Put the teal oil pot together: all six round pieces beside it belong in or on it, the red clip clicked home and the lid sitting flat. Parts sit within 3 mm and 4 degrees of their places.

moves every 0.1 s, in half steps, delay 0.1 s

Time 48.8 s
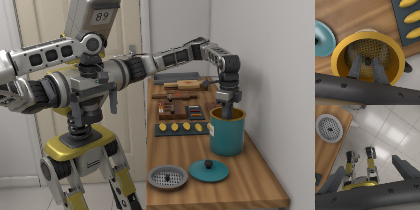C521 R458590457500600500427500431110e395548425 L566622515500600500559500580025e550568585

hold
L500480500
L500458500500500500509
L493430494
L481416484
L457430463500502500500
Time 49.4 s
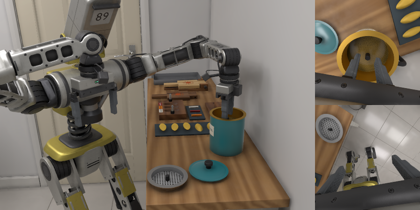C521 R458590457500600500427500431110e395548425 L565614515500600500559500580034e550566585

L435460444500506500500e498466456
L422490434500508500500e498470447
L420508433500506500500e500478440
L419518431498506501500e498482434
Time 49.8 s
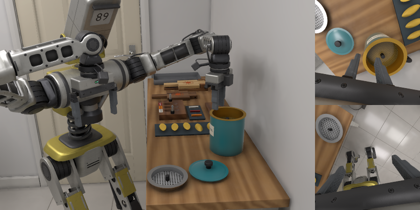C521 R458590457500600500427500431110e395548425 L553604504501600500562499578034e549559576

L421518430498508501500
L419518431501508502500
L419516431501508502500
L419516431498506501500
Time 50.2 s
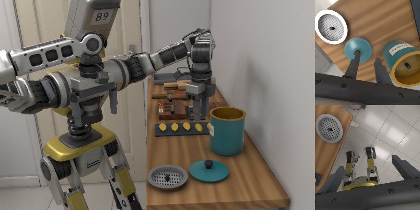C521 R458590457500600500427500431110e395548425 L536608489500600500566500575034e548555560

L422518432498506501500e477492419
L422522432498508501500e470492417
L426532437500508500500
L441552448
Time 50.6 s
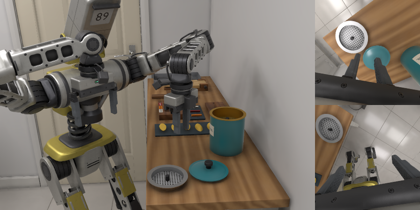C521 R458590457500600500427500431110e395548425 L518612475500600500570500571034e543554542

L457568463498502501500
L477568479498502501500
L490558491
L497540499
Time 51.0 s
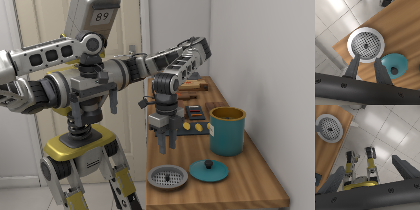C521 R458590457500600500427500431110e395548425 L508625466500600500572500570034e540559530

L501524502
L502510499
L500504500
hold
